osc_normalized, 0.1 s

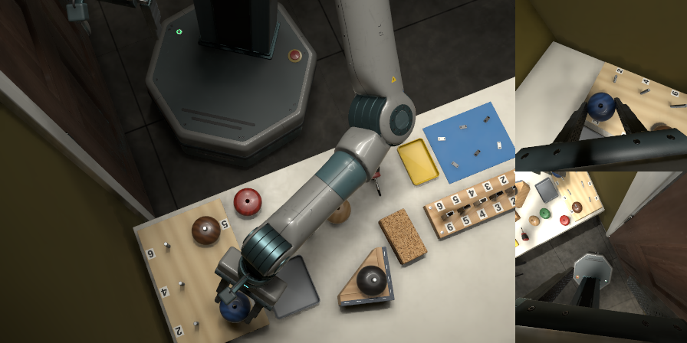R 355 -69 427, 0 0 -100, 0 -100 0, 128. L 771 224 93, 40 -16 -90, -36 -93 1, 64. Camera 785 283 1404, -23 -6 -97, -22 98 -1

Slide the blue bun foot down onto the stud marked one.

[0.000, 0.000, 0.000, 0.000, 0.000, 0.000, -1.00, 0.000, 0.001, -0.011, 0.000, 0.000, 0.000, 0.16]
